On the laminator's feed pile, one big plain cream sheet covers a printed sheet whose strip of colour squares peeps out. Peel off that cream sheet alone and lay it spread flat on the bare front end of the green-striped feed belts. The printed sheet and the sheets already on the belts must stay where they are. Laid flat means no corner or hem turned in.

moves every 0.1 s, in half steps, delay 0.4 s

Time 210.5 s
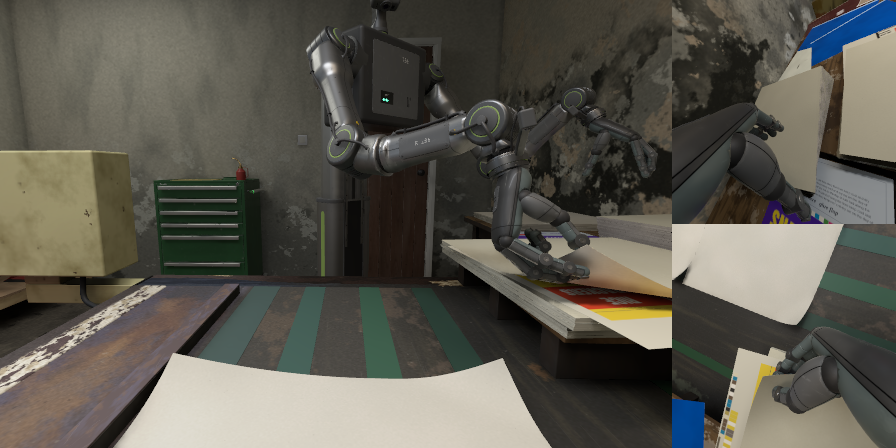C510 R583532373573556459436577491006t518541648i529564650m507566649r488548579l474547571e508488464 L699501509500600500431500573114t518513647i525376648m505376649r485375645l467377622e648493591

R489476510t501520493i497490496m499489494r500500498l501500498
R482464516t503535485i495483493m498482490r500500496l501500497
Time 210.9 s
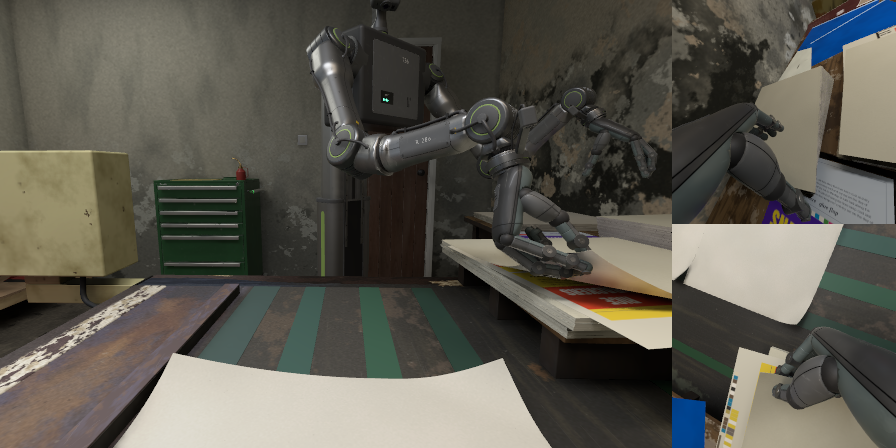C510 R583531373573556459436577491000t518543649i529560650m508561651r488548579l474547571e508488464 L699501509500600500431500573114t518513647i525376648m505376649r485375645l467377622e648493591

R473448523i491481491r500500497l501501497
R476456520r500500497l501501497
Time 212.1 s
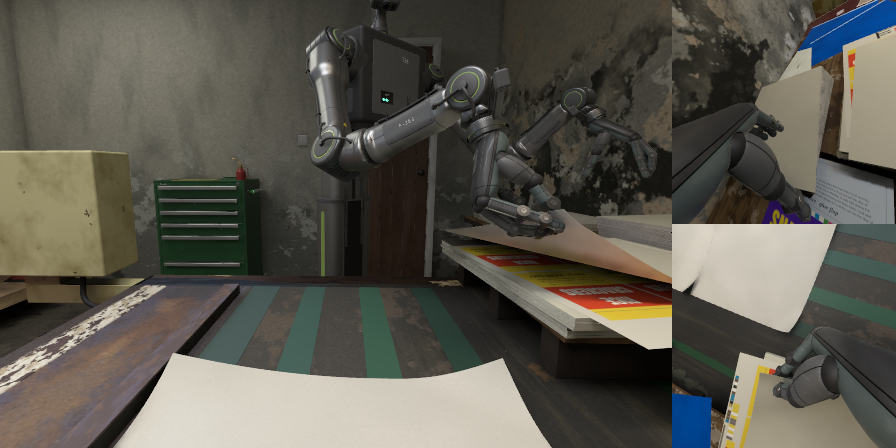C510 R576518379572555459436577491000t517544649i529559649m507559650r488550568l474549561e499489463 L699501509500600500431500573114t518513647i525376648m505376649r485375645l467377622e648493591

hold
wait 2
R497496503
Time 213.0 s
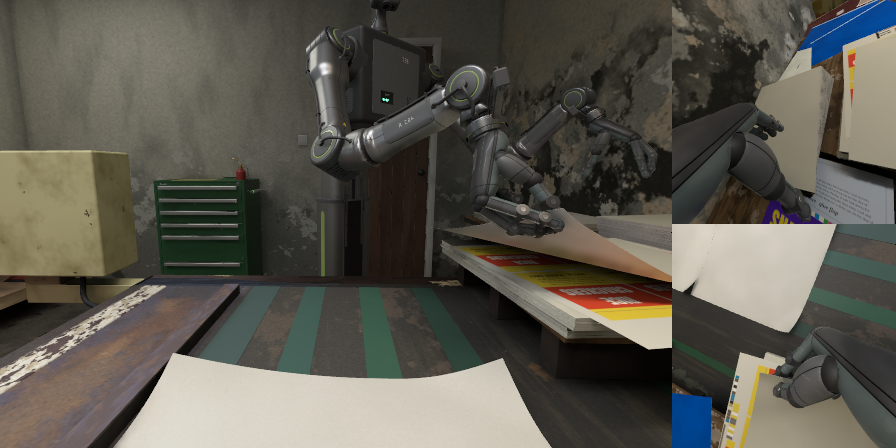C510 R576517379572555459436577491000t517544649i529559649m507559650r488551566l474550560e499489463 L699501509500600500431500573114t518513647i525376648m505376649r485375645l467377622e648493591

R387496541
R375498547500496500500
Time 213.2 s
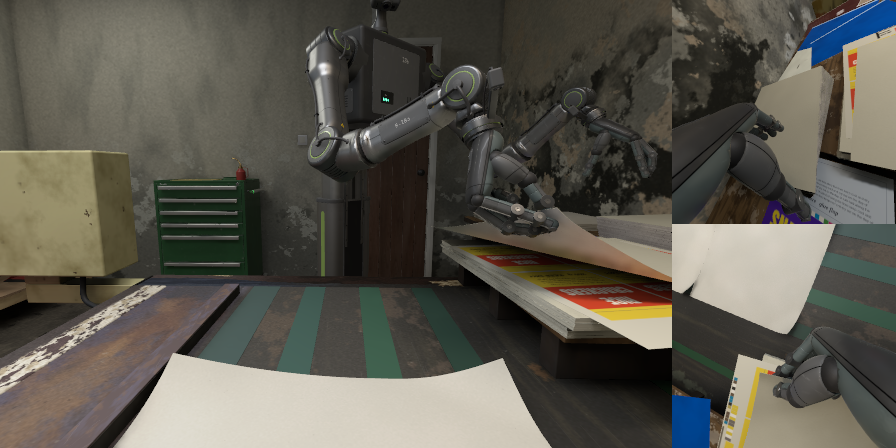C510 R574517380572556459436577491000t517544649i529559649m507559650r488551566l474550560e497490464 L699501509500600500432500573114t518513647i525376648m505376649r485375645l467377622e648493591

R372496549
R370498549
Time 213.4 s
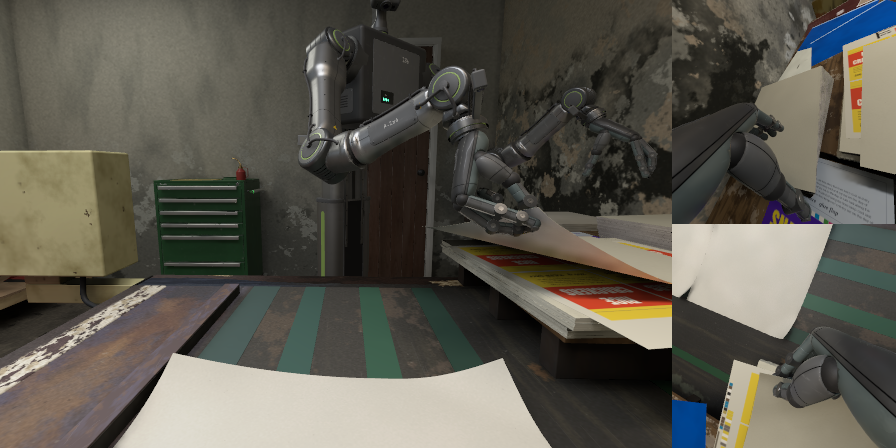C510 R570517382572556459436577491000t517544649i529559649m507559650r488551566l474550560e492491465 L699501509500600500432500573114t518513647i525376648m505376649r485375645l467377622e648493591

R370498544
R370498538
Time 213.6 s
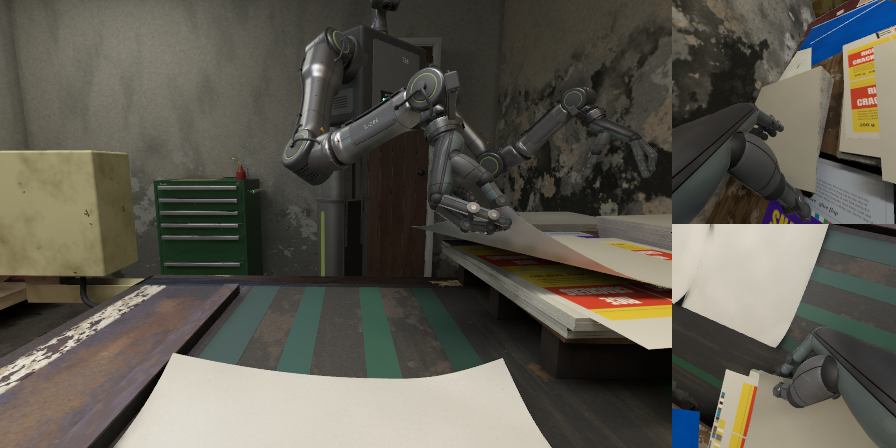C510 R558517386572556459436576492000t517544649i529559649m507559650r488551566l474550560e482491466 L699501509500600500432500573114t518513647i525376648m505376649r485375645l467377622e648493591

R371498532502496501500
R372498523
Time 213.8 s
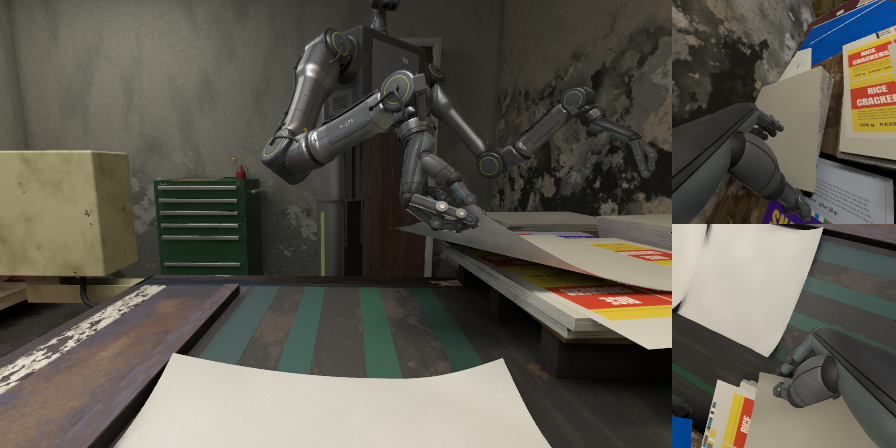C510 R547517390573556460436576491000t517544649i529559649m507559650r488551566l474550560e469491468 L699501509500600500431500573114t518513647i525376648m505376649r485375645l467377622e648493591

R373498517
R374498513
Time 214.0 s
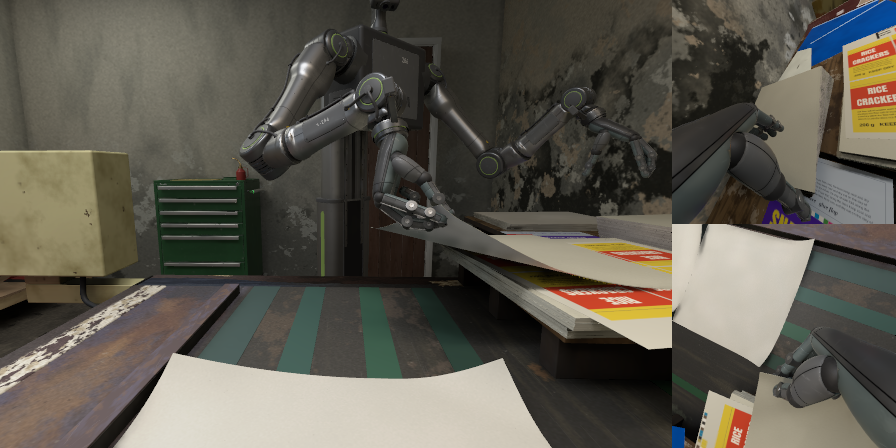C510 R536517393573556460436576490000t517544649i529559649m507559650r488551566l474550560e456488470 L699501509500600500431500573114t518513647i525376648m505376649r485375645l467377622e648493591

R375498512
R375498512
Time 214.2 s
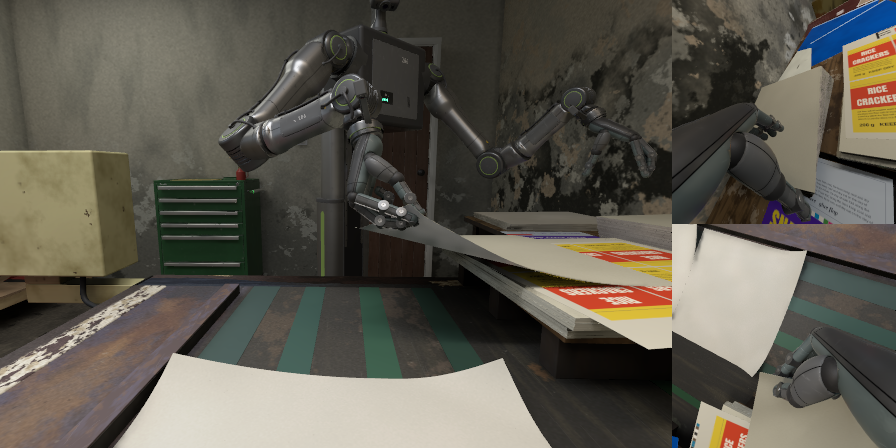C510 R526517396573556461436576490000t517544649i529559649m507559650r488551566l474550560e443483473 L699501509500600500432500573114t518513647i525376648m505376649r485375645l467377622e648493591

R374502509
R379510507499500502500
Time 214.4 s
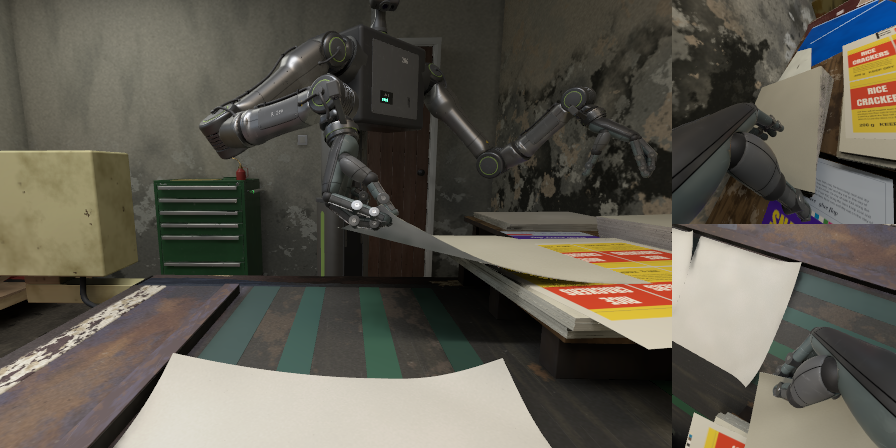C510 R518518396573556461436576490000t517544649i529559649m507559650r488551566l474550560e432476474 L699501509500600500432500573114t518513647i525376648m505376649r485375645l467377622e648493591

R385522503
R396534499499500506500
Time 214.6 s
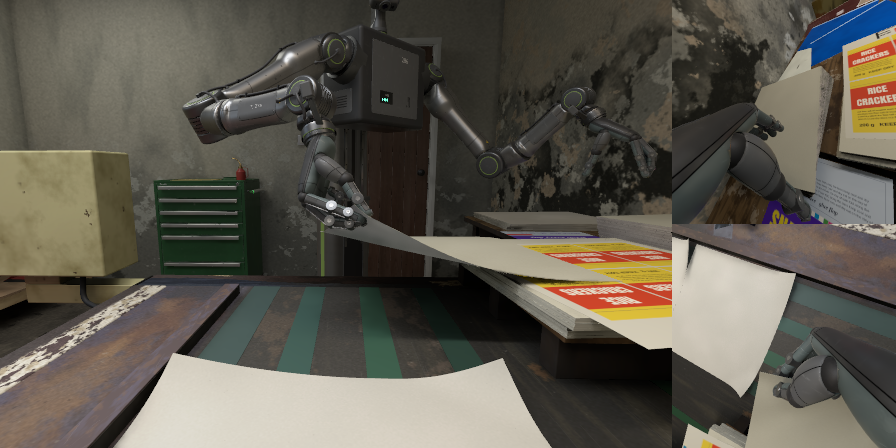C510 R505518397573556461436576490000t517544649i529559649m507559650r488551566l474550560e421467476 L699501509500600500432500573114t518513647i525376648m505376649r485375645l467377622e648493591

R406546496499500506500
R415554494499500508500
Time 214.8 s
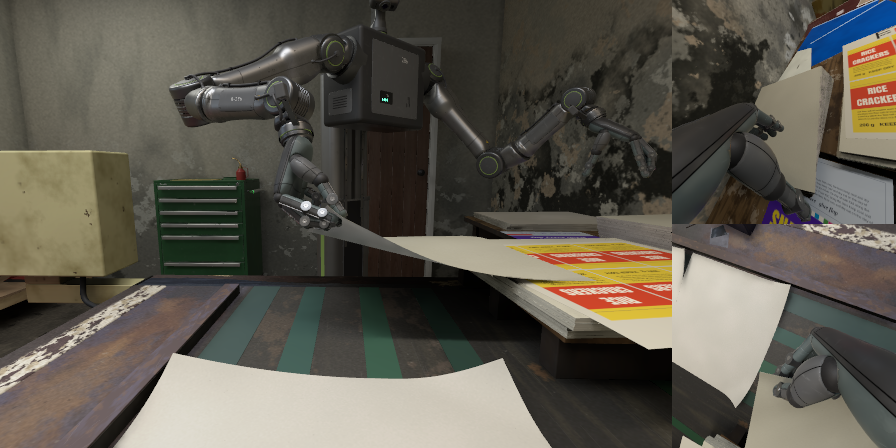C510 R497518398573556461436576490000t517544649i529559649m507559650r488551566l474550560e413457478 L699501509500600500432500573114t518513647i525376648m505376649r485375645l467377622e648493591

R423562493498500510500
R426566490498500510500
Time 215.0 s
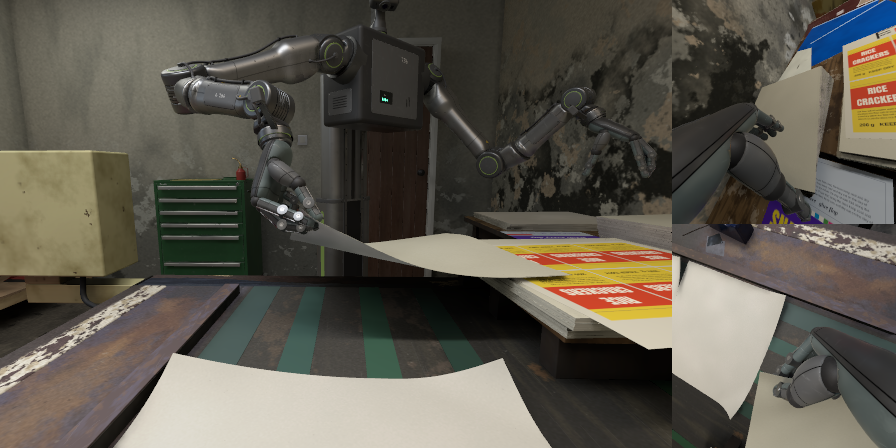C510 R485520398573556461436576490000t517544649i529559649m507559650r488551566l474550560e407449480 L699501509500600500431500573114t518513647i525376648m505376649r485375645l467377622e648493591

R429568489498502510500
R435566489499502508500
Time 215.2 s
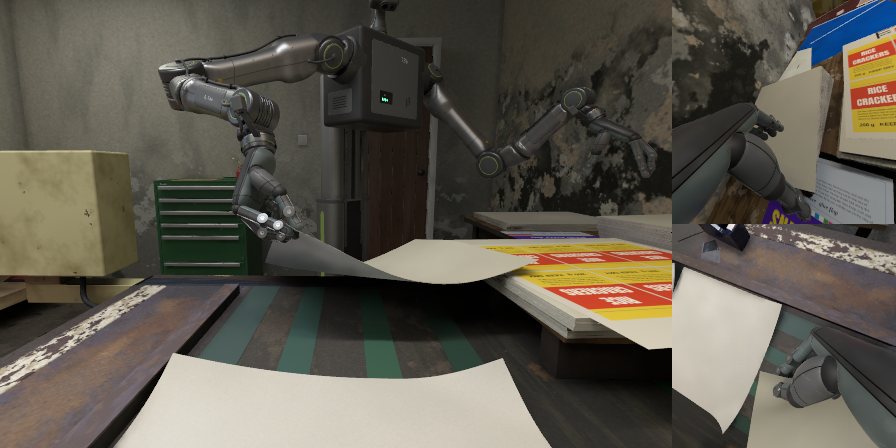C510 R477524397572558461434575489000t517544649i529559649m507559650r488551566l474550560e405447482 L699501509500600500431500573114t518513647i525376648m505376649r485375645l467377622e648493591

R445560492
R452556490
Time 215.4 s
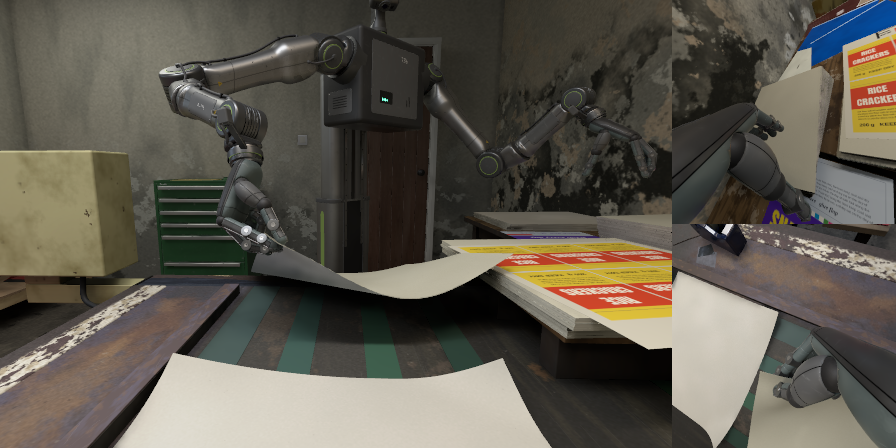C510 R472528397571559461433573489000t517544649i529559649m507559650r488551566l474550560e404448485 L699501509500600500431500573114t518513647i525376648m505376649r485375645l467377622e648493591

R458552491498502504500
R460552492
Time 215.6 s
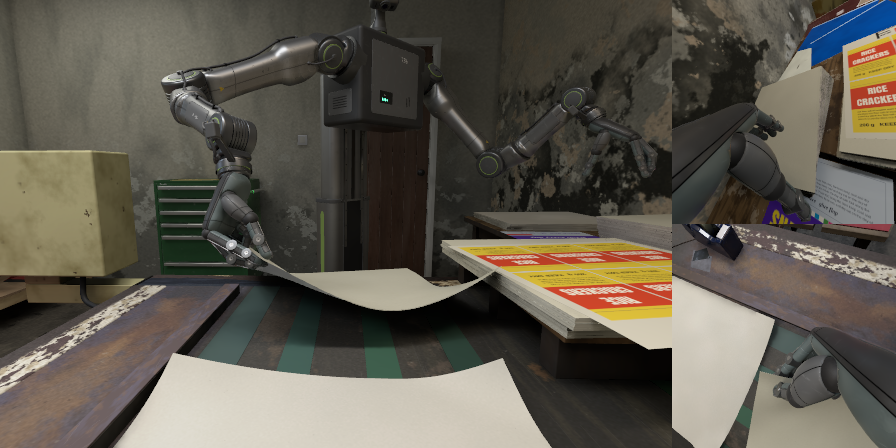C510 R464536395569561461431571489000t517544649i529559649m507558650r488551566l474550560e404452487 L699501509500600500432500573114t518513647i525376648m505376649r485375645l467377622e648493591

R465552491
R469548491
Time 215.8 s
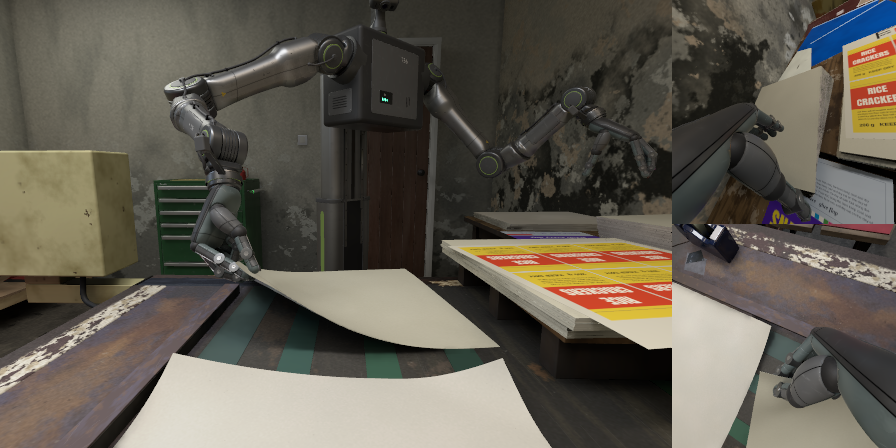C510 R459541394568562461430570489000t517544649i529559649m507558650r488551566l474550560e405456488 L699501508500600500432500573114t518513647i525376648m505376649r485375645l467377622e648493591

R475540493
R484524497
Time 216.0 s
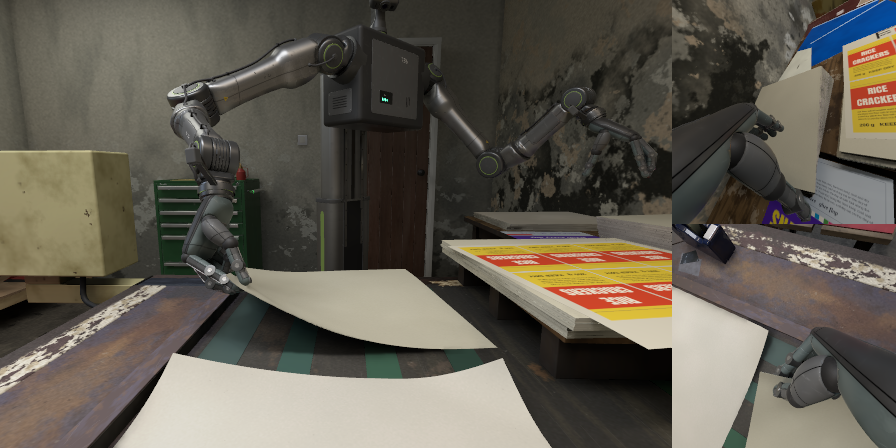C510 R457545393568562461429570489000t517544649i529559649m507558650r488551566l474550560e406459489 L699501509500600500432500573114t518513647i525376648m505376649r485375645l467377622e648493591

hold
hold
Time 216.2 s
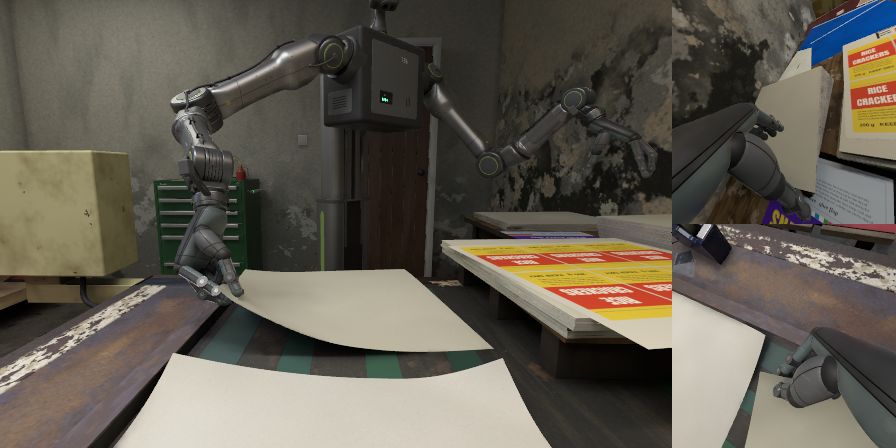C510 R453551392567562460429569489000t517544649i529559649m507558650r488551566l474550560e408462490 L699501509500600500431500573114t518513647i525376648m505376649r485375645l467377622e648493591

R499496502
hold
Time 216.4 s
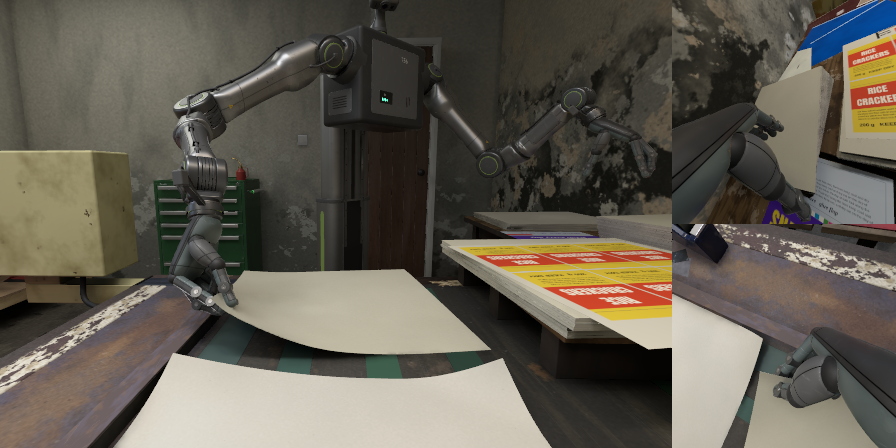C510 R451554391567562460429569489000t517544649i529559649m507558650r488551566l474550560e410465490 L699501509500600500431500573114t518513647i525376648m505376649r485375645l467377622e648493591

hold
R496496498500512500500
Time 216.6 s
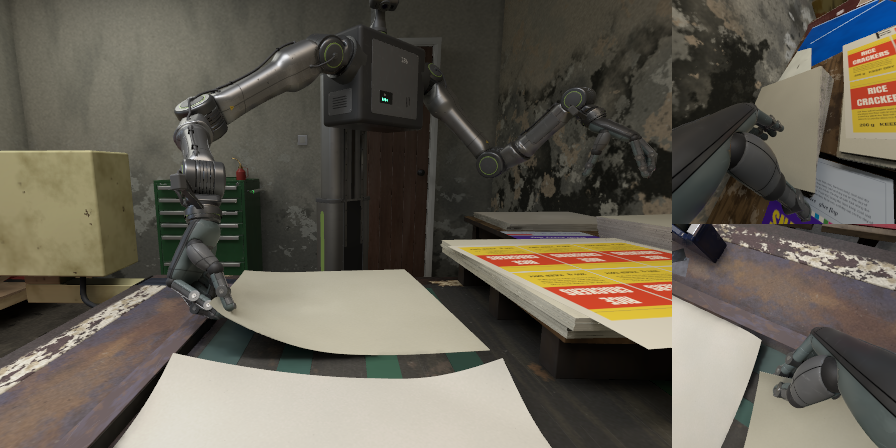C510 R450555391567563460429569489000t517544649i529559649m507558650r488551566l474550560e410466490 L699501509500600500431500573114t518513647i525376648m505376649r485375645l467377622e648493591

R494496493500524500500
R493496491500534500500
R494496489500536500500
R497498492500526500500
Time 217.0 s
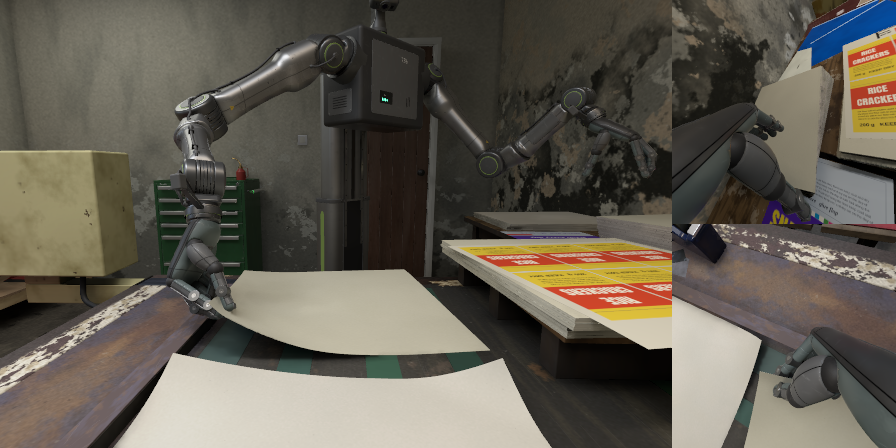C510 R450555391567563460429569489000t517544649i529559649m507558650r488551566l474550560e410466490 L699501509500600500431500573114t518513647i525376648m505376649r485375645l467377622e648493591

R497498497
hold
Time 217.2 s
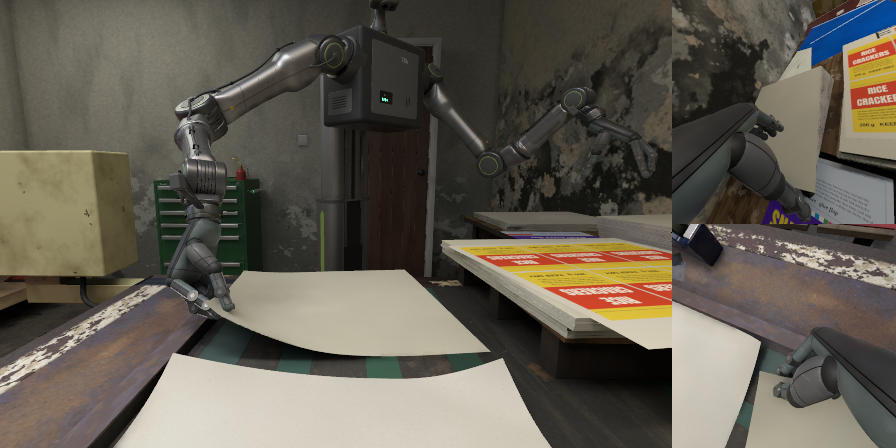C510 R450555391565563457428569493000t517544649i529559649m507558650r488551566l474550560e411466490 L699501509500600500431500573114t518513647i525376648m505376649r485375645l467377622e648493591

R499496502500502500500
hold
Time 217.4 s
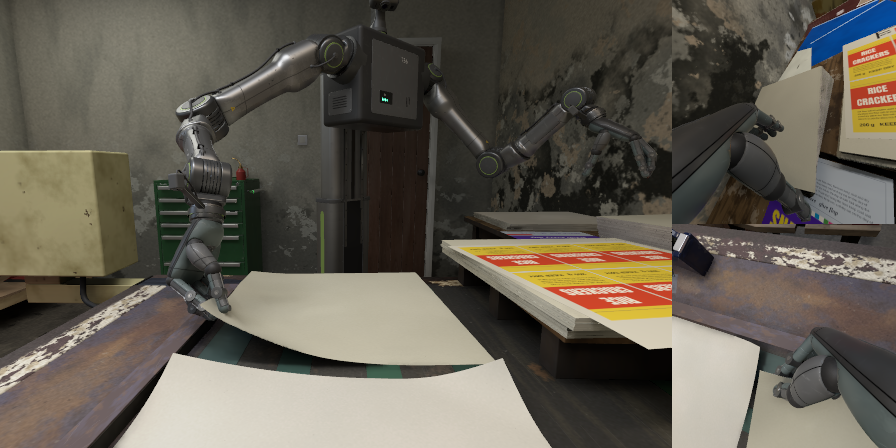C510 R449555389560563450428569500000t517544649i529559649m507558649r488551566l474550560e411467490 L699501509500600500431500573114t518513647i525376648m505376649r485375645l467377622e648493591

R501496503
Rt506543478
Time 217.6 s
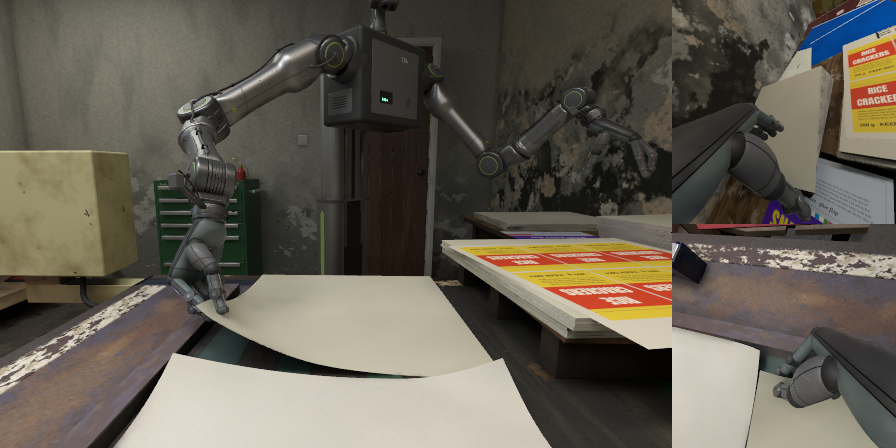C510 R449555388557563447428569504000t517544649i529559649m507558649r488551566l474550560e412468489 L699501509500600500431500573114t518513647i525376648m505376649r485375645l467377622e648493591

hold
hold
R501498503
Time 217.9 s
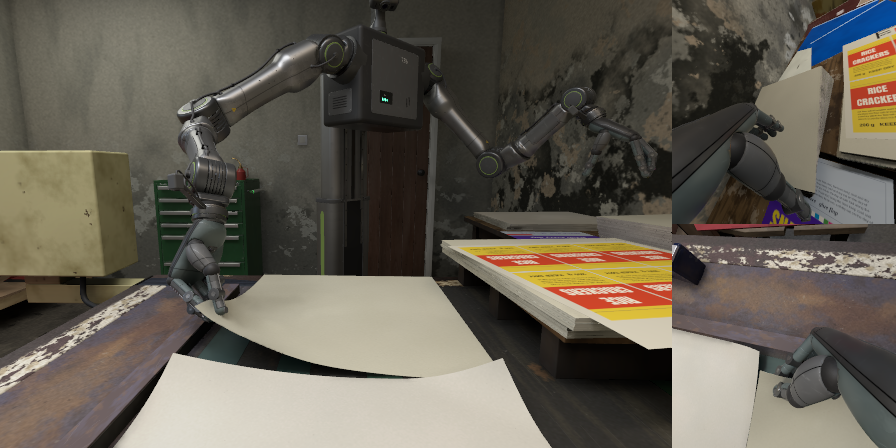C510 R448555388557563447428569505000t517544649i529559649m507558649r488551566l474550560e412468489 L699501509500600500432500573114t518513647i525376648m505376649r485375645l467377622e648493591

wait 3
R507490503t506543479
R512484503t504533485i495487494m499489492r500499502l500500502
R510482502t502508495i500508501m500509498r500499504l502497503
R501486503t501485499i501522501m500521500r500499507l501498506
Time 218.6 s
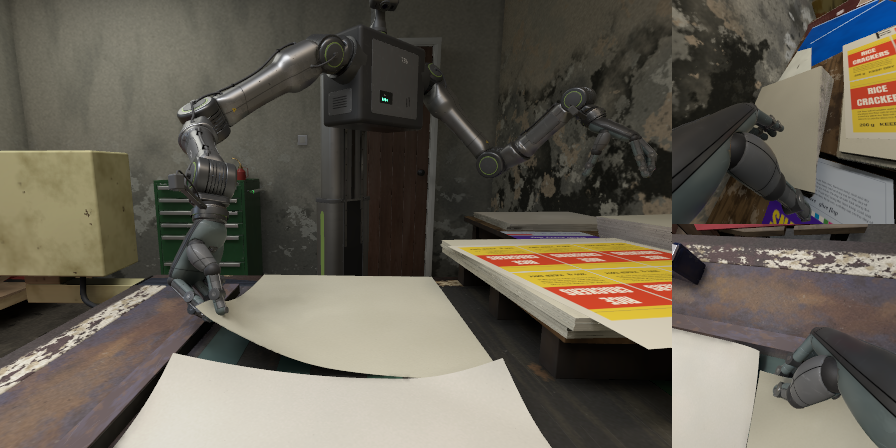C510 R448555388557563447428569505000t517544649i529559649m507558649r488551566l474550560e412468489 L699501509500600500431500573114t518513647i525376648m505376649r485375645l467377622e648493591

R481488509t500478500i501524500m500525500r500498510l501498508
R462486518t500476501i499518499m499523500
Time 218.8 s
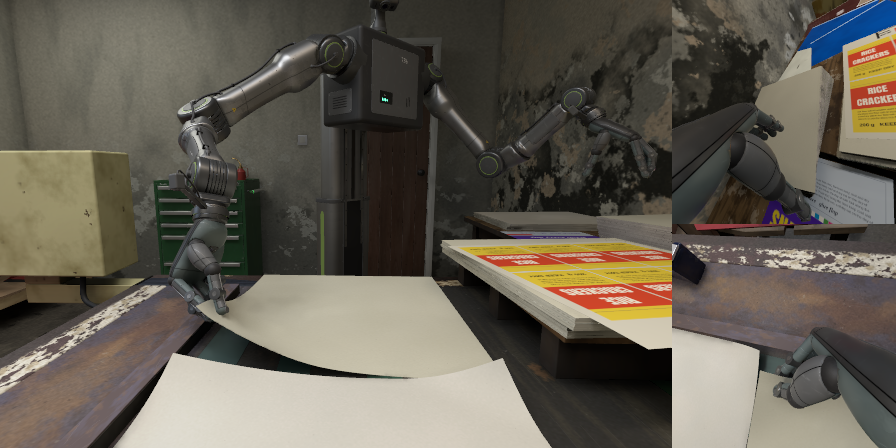C510 R449555388557563447428569505000t517544649i529559649m507558649r488551566l474550560e412468489 L699501509500600500431500573114t518513647i525376648m505376649r485375645l467377622e648493591

R442482527t500489500i499510499m499511500r500498504l500499504
R436476531t500498500m499503500r500500501
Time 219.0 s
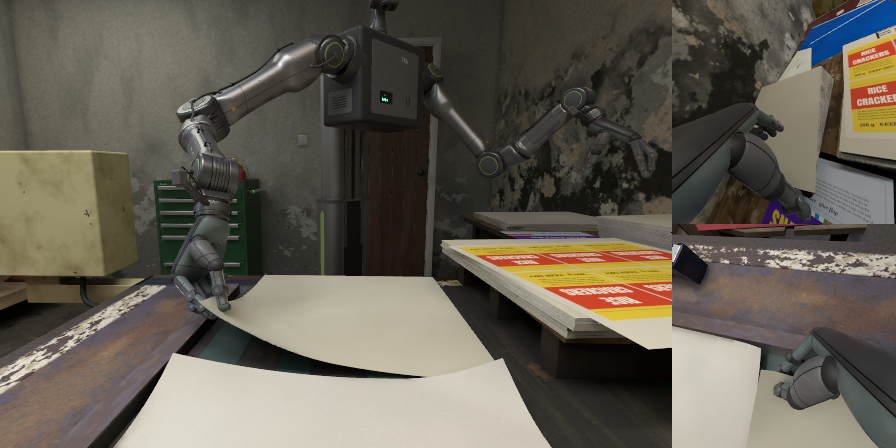C510 R450554388557563447428569505000t518545648i528561650m509561649r488550568l474549562e412467489 L699501509500600500431500573114t518513647i525376648m505376649r485375645l467377622e648493591

R442460534i500502500
R453440532
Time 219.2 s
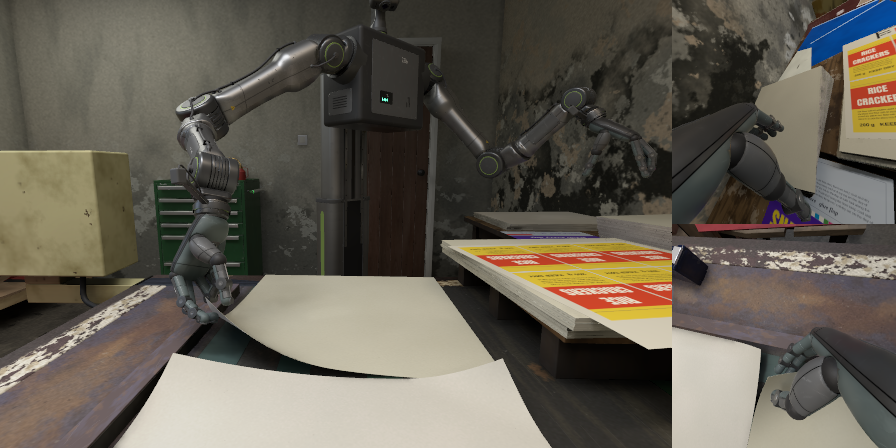C510 R449553388557563447428569505025t518534648i529578650m508577649r488549574l474547567e411467489 L699501509500600500431500573114t518513647i525376648m505376649r485375645l467377622e648493591

R471410533
R483390534
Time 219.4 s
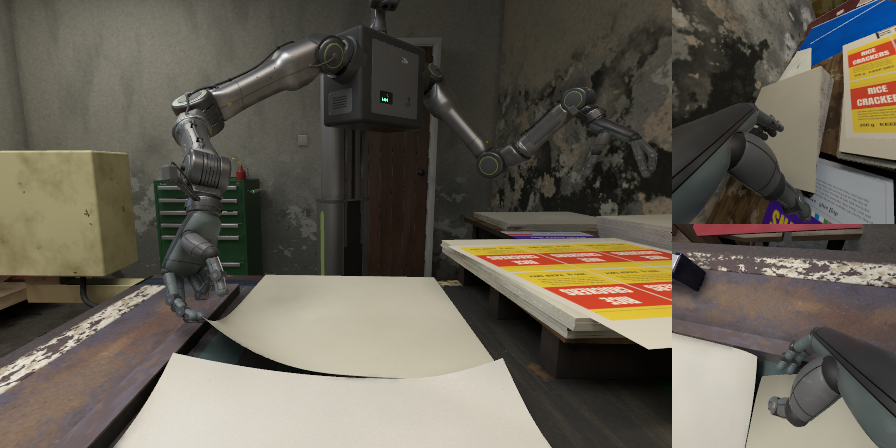C510 R444552391556563447428569505046t518523648i528586649m507589649r488548578l474546570e408463490 L699501508500600500432500573114t518513647i525376648m505376649r485375645l467377622e648493591

R492380534
R497386532
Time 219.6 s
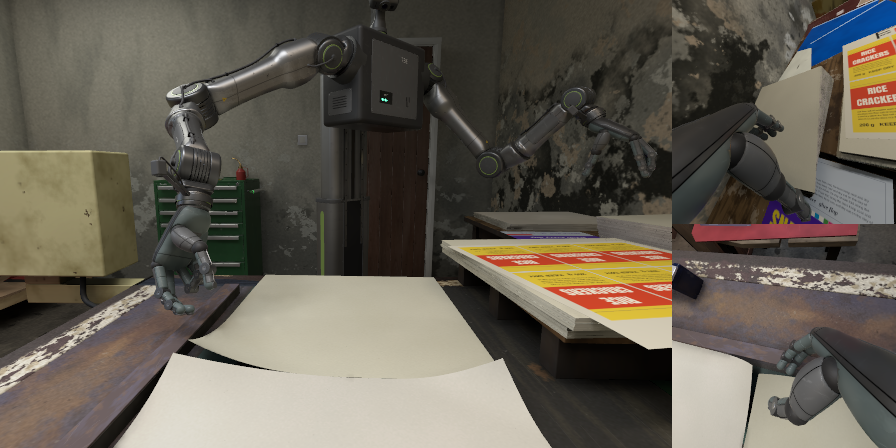C510 R440550393556563446428569505046t518524648i528587649m507588649r488548578l474546571e404459492 L699501509500600500432500573114t518513647i525376648m505376649r485375645l467377622e648493591

R500408526
R500432520
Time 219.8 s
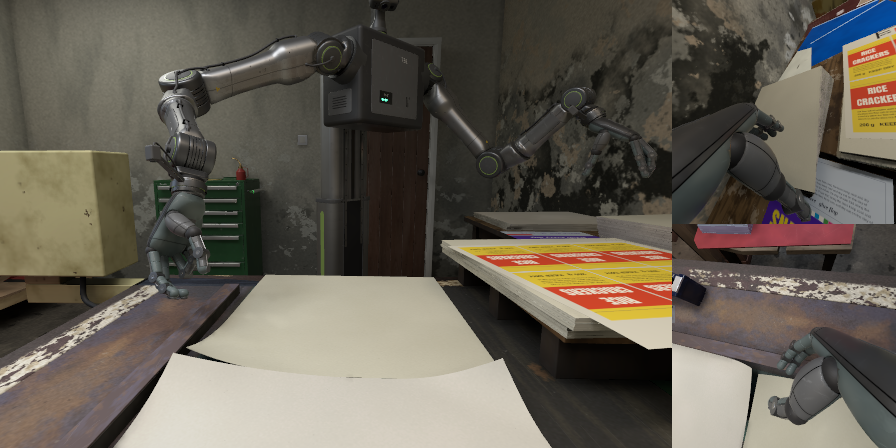C510 R436544395556563446428569505046t518524648i528587649m507588649r488548578l474546571e400450493 L699501509500600500431500573114t518513647i525376648m505376649r485375645l467377622e648493591

R501460513
hold
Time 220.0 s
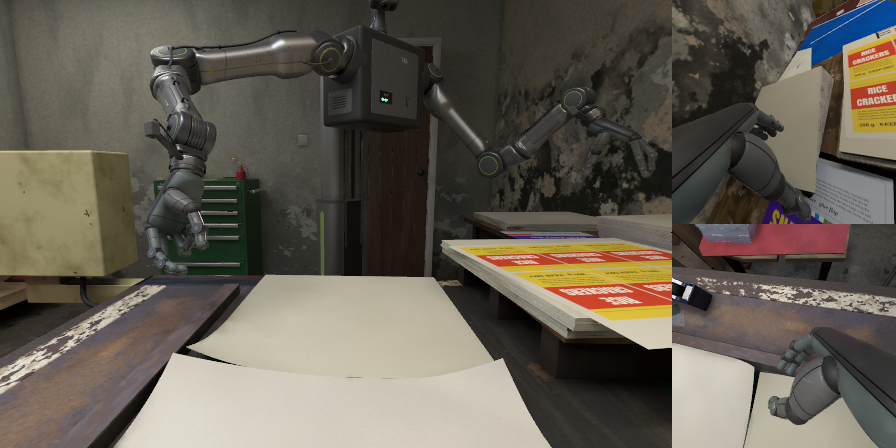C510 R435531398556563446428569505045t518524648i528587649m507588649r488548578l474546571e396436491 L699501509500600500431500573114t518513647i525376648m505376649r485375645l467377622e648493591

hold
hold
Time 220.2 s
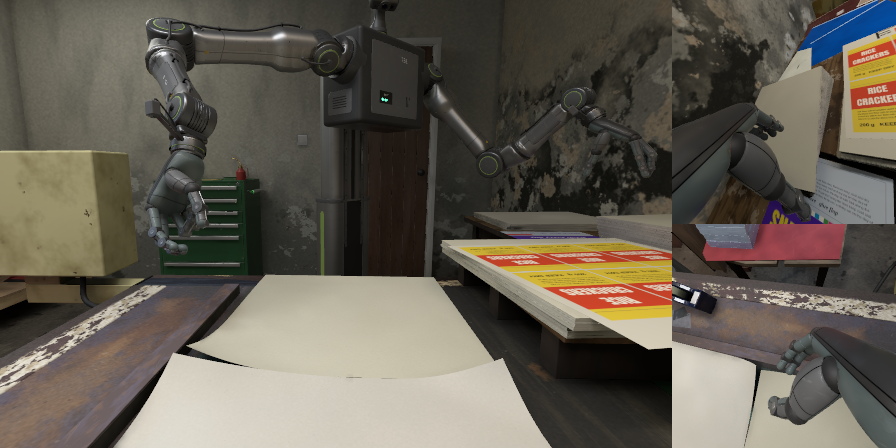C510 R435524400556563446428569505045t518524648i528587649m507588649r488548578l474546571e395422488 L699501509500600500431500573114t518513647i525376648m505376649r485375645l467377622e648493591

hold
hold
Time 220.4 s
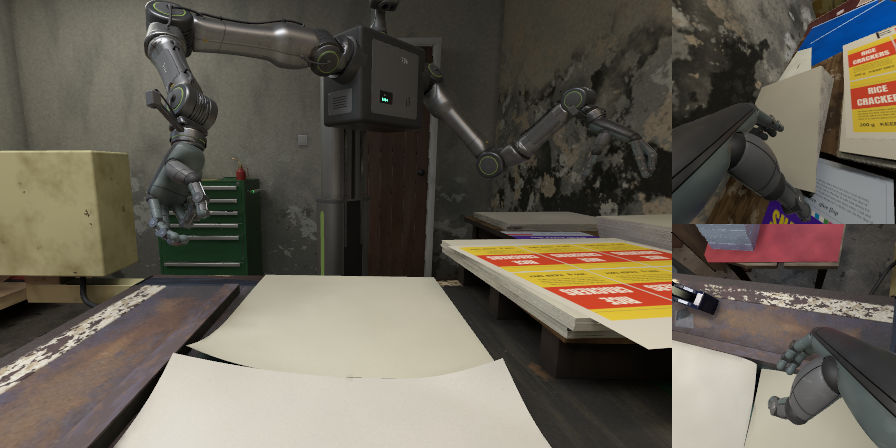C510 R435521401556563446428569505045t518524648i528587649m507588649r488548578l474546571e396414486 L699501509500600500431500573114t518513647i525376648m505376649r485375645l467377622e648493591

hold
hold
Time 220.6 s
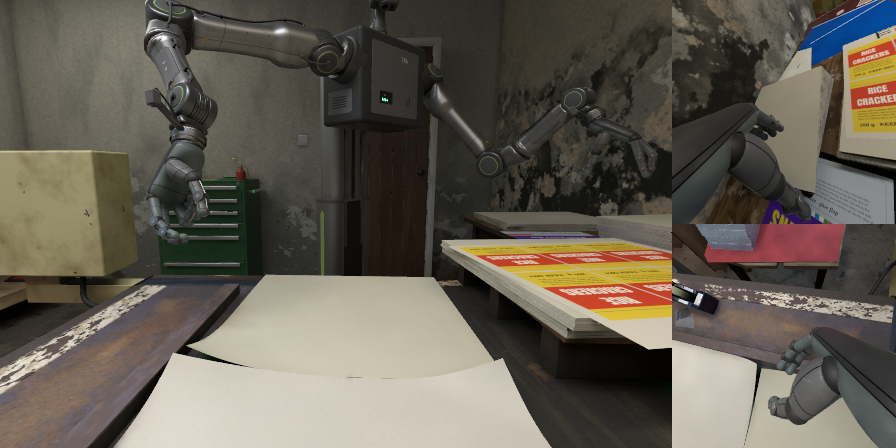C510 R435521401556563447428569505045t518524648i528587649m507588649r488548578l474546571e396412485 L699501509500600500431500573114t518513647i525376648m505376649r485375645l467377622e648493591

hold
hold
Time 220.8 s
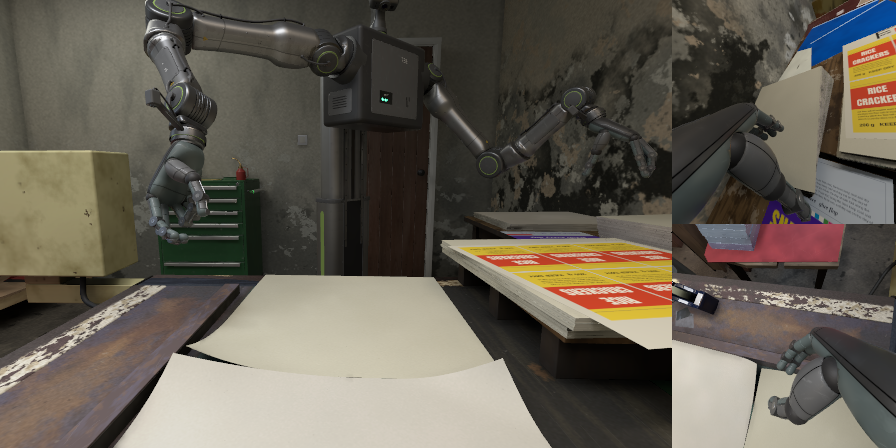C510 R435521401557563447428569505045t518524648i528587649m507588649r488548578l474546571e396412485 L699501509500600500431500573114t518513647i525376648m505376649r485375645l467377622e648493591

hold
hold
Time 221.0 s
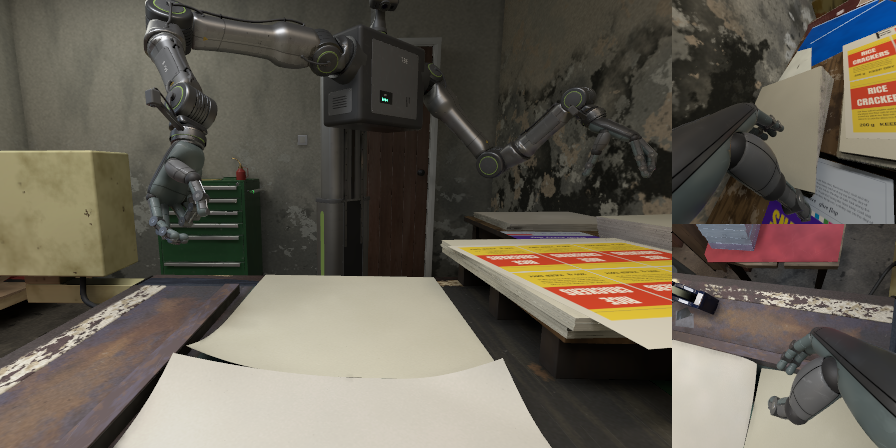C510 R435521401557563447428569505045t518524648i528587649m507588649r488548578l474546571e396412485 L699501509500600500431500573114t518513647i525376648m505376649r485375645l467377622e648493591

hold
hold
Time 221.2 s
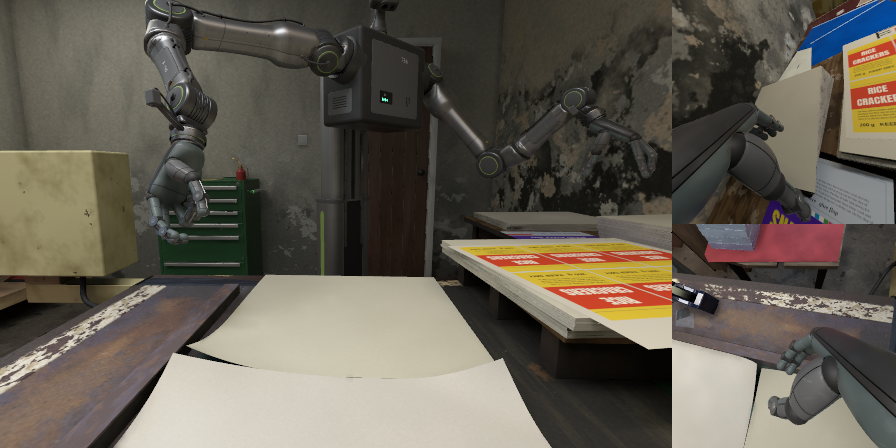C510 R435521401557563447428569505045t518524648i528587649m507588649r488548578l474546571e396412485 L699501509500600500431500573114t518513647i525376648m505376649r485375645l467377622e648493591

hold
hold
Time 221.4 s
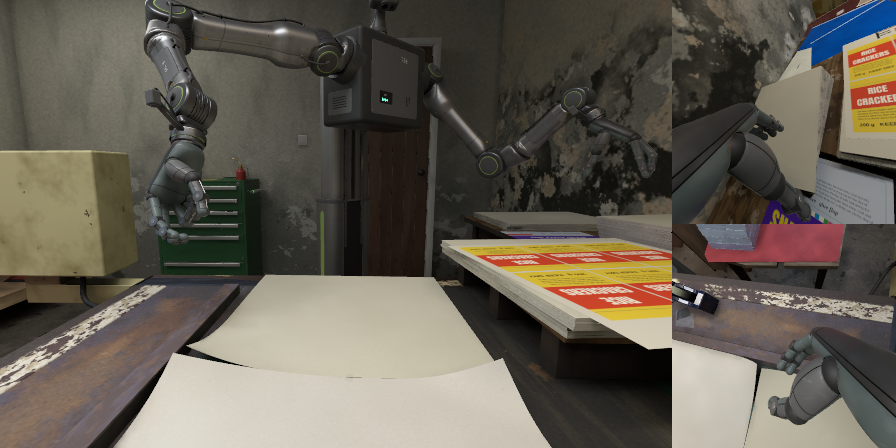C510 R435521401557563447428569505045t518524648i528587649m507588649r488548578l474546571e396412485 L699501509500600500431500573114t518513647i525376648m505376649r485375645l467377622e648493591

done
